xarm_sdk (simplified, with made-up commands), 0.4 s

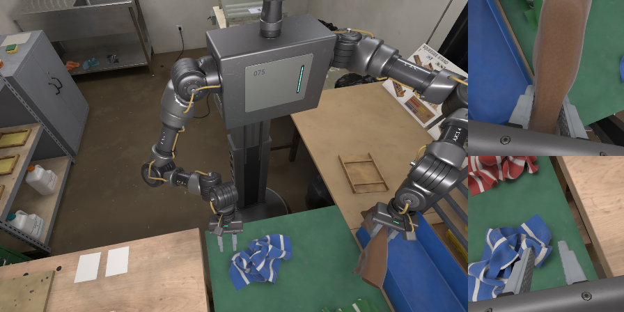R 428 -271 991, 47 -12 -88, -24 -97 0, 34. L 569 205 1059, 14 -13 -98, -68 -73 0, 31. Base. Camera 737 -310 1864, -61 16 -77, 29 95 -4
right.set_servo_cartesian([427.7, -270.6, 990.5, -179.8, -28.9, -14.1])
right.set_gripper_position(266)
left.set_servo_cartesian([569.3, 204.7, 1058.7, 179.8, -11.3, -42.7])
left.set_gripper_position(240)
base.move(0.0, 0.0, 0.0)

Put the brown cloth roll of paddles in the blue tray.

right.set_servo_cartesian([427.4, -270.6, 990.4, -179.8, -28.9, -14.2])
left.set_servo_cartesian([617.0, 278.2, 1057.1, 179.9, -11.5, -26.0])
left.set_gripper_position(198)
